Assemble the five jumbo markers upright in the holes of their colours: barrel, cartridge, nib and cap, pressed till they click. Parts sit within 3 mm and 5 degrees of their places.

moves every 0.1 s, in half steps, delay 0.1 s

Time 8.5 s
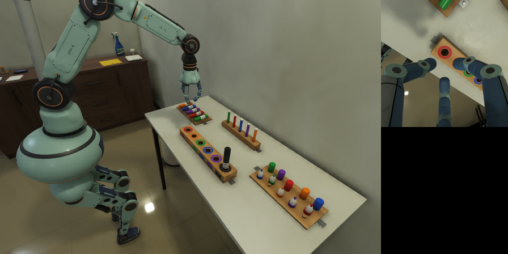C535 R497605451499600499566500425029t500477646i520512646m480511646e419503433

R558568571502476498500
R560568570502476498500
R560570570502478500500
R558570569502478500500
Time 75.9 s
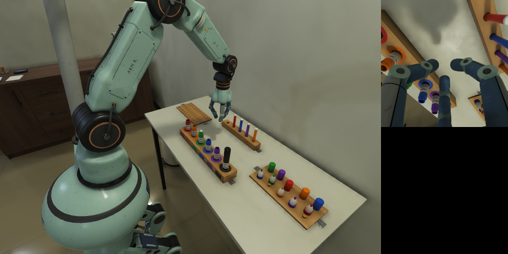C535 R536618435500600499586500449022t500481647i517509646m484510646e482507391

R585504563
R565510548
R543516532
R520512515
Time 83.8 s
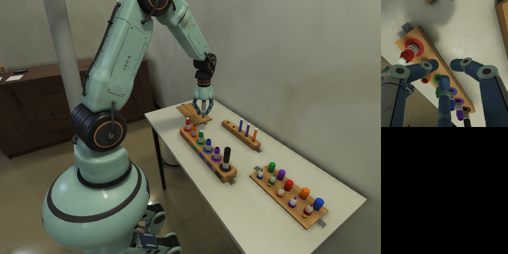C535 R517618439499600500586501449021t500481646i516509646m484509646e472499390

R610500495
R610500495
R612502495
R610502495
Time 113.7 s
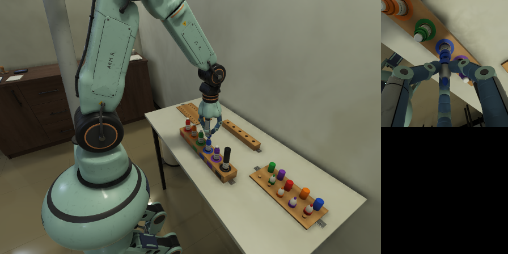C535 R515617400500600500570500429013t500487646i513508645m487508646e464489372

R502518498
R500522498
R500526500
R500530500
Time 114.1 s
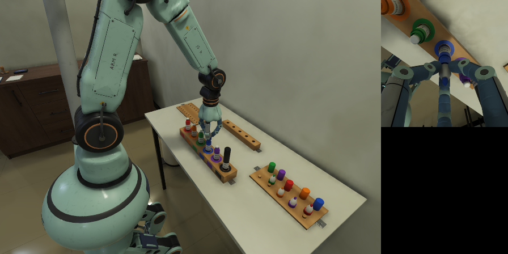C535 R515622400500600500570500429013t500487646i513508645m487508646e467491373

R500528500
R500526500
R500526500
R500530500i486492493
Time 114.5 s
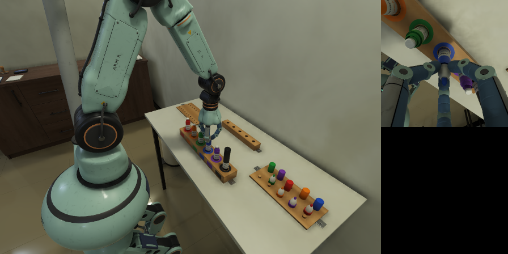C535 R515625400501600500570500429013t500485646i512507644m487506644e469492375

R498532500
R498528500
R498514500
R498500500
R498500500
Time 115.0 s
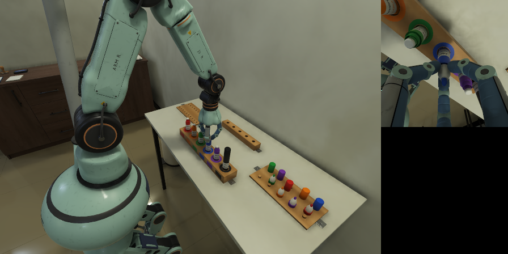C535 R515625400501600500570500429013t500486645i513507645m487507645e469492374

R500500500
hold
hold
R500500500t500506497i492496496m507496496
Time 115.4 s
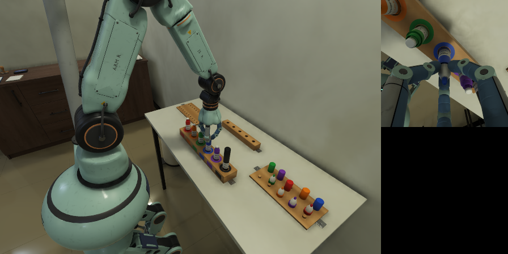C535 R515625400500600500570500429014t500485646i513507646m486507645e469492374

Rt500501500i499500500m500499500
Rt500498500i502501500m498501500
Rt500496500i503502500m497502500
R500500500t500492500i506504500m494504500
R500496500t500492500i506504500m494504500
R500484500i505503501m495503501
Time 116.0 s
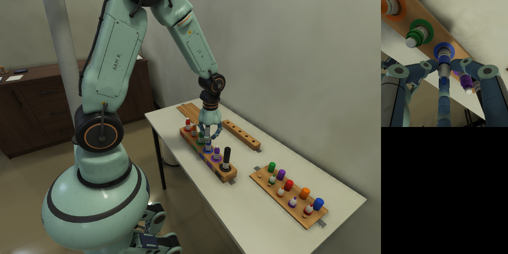C535 R515624400500600500570500429027t500478646i519510646m481510645e469492374

R500468500t500500501i501501501m499501501
R506446497500502500500t500504499i495498499m504498499
R513432488t500503500i497498500m503499500
R534442469500506500500t500503499i496497499m504498499
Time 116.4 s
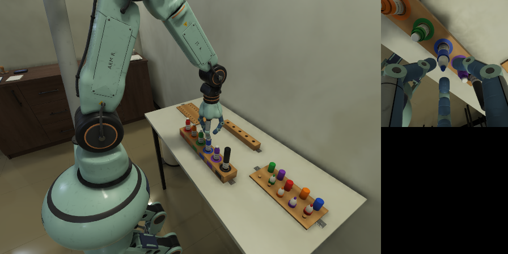C535 R516614399500600500570500428025t500479646i517510646m482510646e462488370

R560462449500508500500t500507498i491495496m509495496
R576484435500510502500t500501500i498499500m501499500
R581496430498512500500t500504499i494497498m506497498
R585500428498512498500t500499501i501501501m498501501
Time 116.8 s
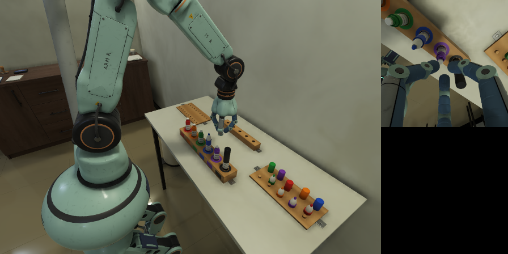C535 R531608385500600500564500423016t500482645i513507645m486508644e467490367

R583502428500512498500t500498501i504503502m496502502
R583506428500512500500t500497502
R583514428498512500500i504502502m497502502
R580532433498512498500
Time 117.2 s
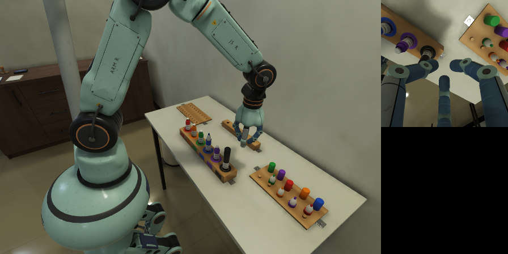C535 R549610370499600500557501418022t500480647i516510646m483509646e479496364

R576548435500512498500
R572560438500512498500
R568564440498510498500
R567566442498510498500
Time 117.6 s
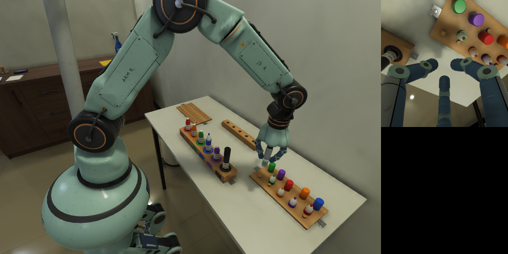C535 R563620357499600500550501413023t500480647i517510647m483510647e491504360

R563566445500508498500
R549554457500506498500
R533538473500504498500
R516520488
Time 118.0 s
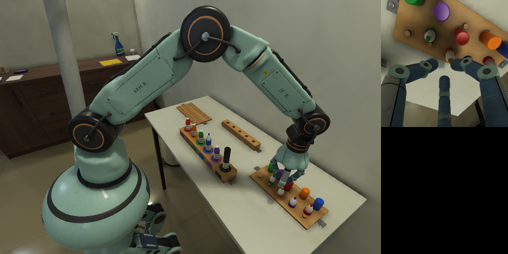C535 R576633346499600500545500411023t500480647i517510647m483510647e505519353

hold
hold
hold
R500506500
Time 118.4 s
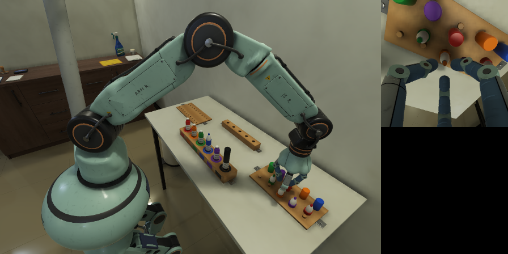C535 R576634346500600500545500411023t500480647i517510647m483510647e506520353

R500514500
R500526500500502500500
R500534500
R500538500
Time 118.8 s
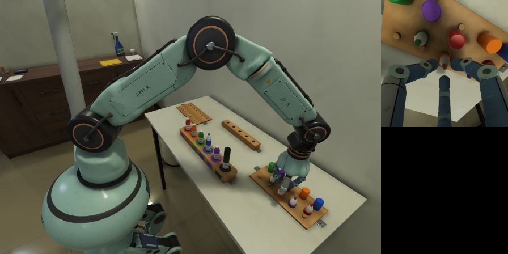C535 R576639346500600500544500410023t500480647i517510647m483510647e508523353

R500534500
R500526500
R498518500
R500510500
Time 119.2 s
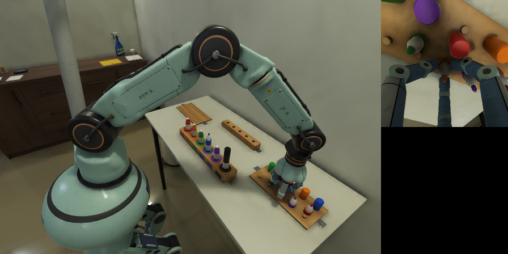C535 R576645346500600500544500410023t500480647i517510647m483510647e510526353

hold
R500500500
Rt500506500i495497500m504497500
hold
Rt500506500i495497500m504497500
